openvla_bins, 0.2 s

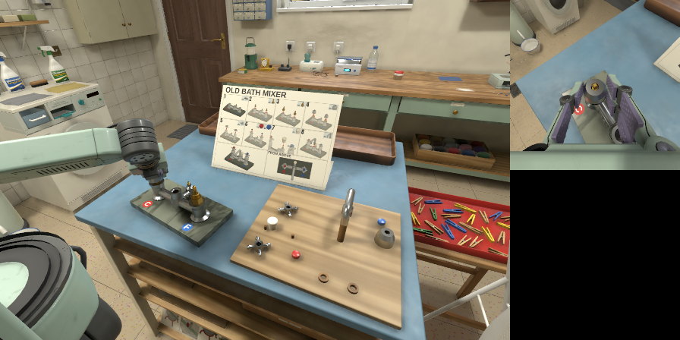R -292 3 714, -27 24 93, 91 -25 32, 38. Base. Camera 508, -4 -83 -56

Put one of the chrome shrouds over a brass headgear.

128 131 130 128 128 128 0 128 128 128
